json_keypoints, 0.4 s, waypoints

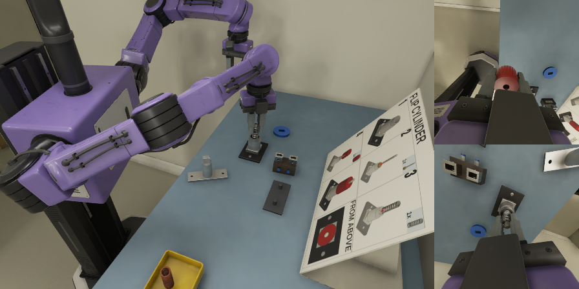R 507 116 93, 0 0 -100, -96 -29 0, 19. L 431 348 161, 0 0 -100, 92 -39 0, 44. Base. Camera 494 -570 574, -12 77 -62, 99 13 -3
{"right": {"points": [506.9, 116.5, 213.5, 525.3, 121.9, 93.4, 487.9, 110.5, 93.5]}, "left": {"points": [430.9, 347.6, 280.9, 460.4, 335.3, 160.9, 401.8, 359.9, 160.8]}, "base": [0.0, 0.0, 0.000]}

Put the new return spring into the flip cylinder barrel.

{"right": {"points": [506.0, 115.4, 198.8, 534.2, 124.3, 78.9, 478.6, 107.4, 78.6]}, "left": {"points": [430.7, 347.5, 281.3, 455.6, 337.2, 161.3, 406.1, 357.9, 161.2]}, "base": [0.1, 0.0, 0.000]}
